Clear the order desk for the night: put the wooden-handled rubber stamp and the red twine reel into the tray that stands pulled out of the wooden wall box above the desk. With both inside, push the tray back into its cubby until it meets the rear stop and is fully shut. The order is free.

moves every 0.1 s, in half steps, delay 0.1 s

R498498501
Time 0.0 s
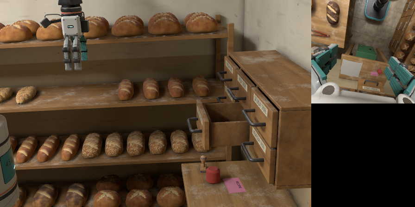C519 R432575557500600500499500600120e320490598

R510506512501500496500
R527520527501500489500
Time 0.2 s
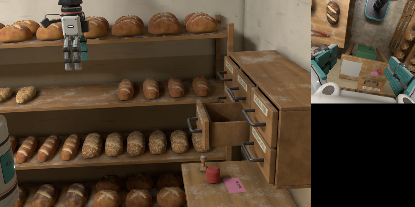C519 R432575558500600500499500600120e320490598

R546532544500498485500
R557540555500498481500
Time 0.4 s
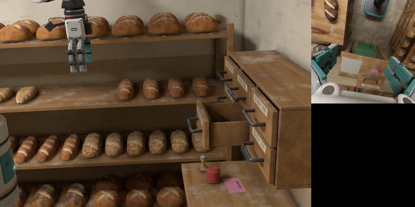C519 R436578561505600500499500600120e320490598

R566546561501500477500
R568548562500500475500
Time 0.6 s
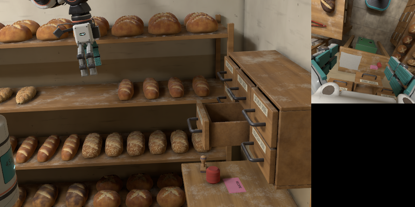C519 R444583568512599500498500600120e322490598

R568548562501498477500
R569548564503498476500
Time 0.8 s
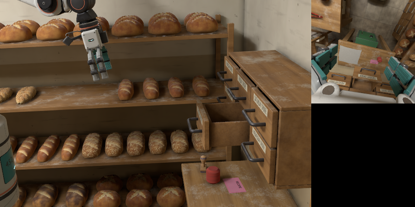C519 R452589575521598500498501600120e325490597

R569548564502498474500
R569546564500498475500
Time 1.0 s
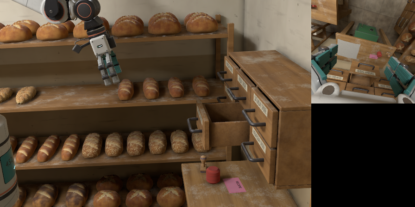C519 R460595582529596501498500600120e330491597

R569546564500498475500
R571548564502498474500
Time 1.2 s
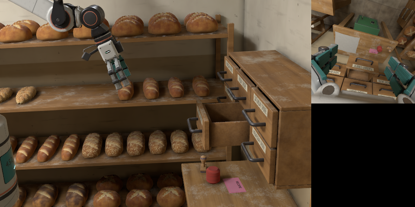C519 R466599587536593500497501600120e335492597

R570548562503498476500
R570548562503498476500
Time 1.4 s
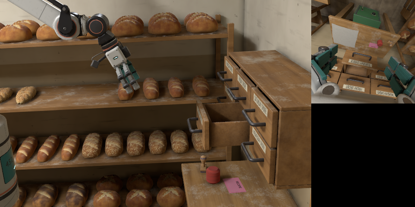C519 R476606596546589501496501600120e341493598

R568546562503498476500
R565544559501498477500
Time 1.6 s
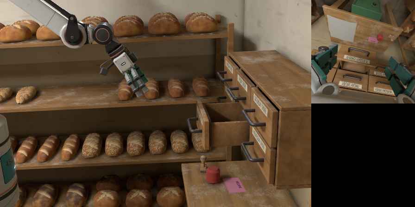C519 R482611602552585502496500600120e349495599

R559540555502498479500
R553536548502498480500
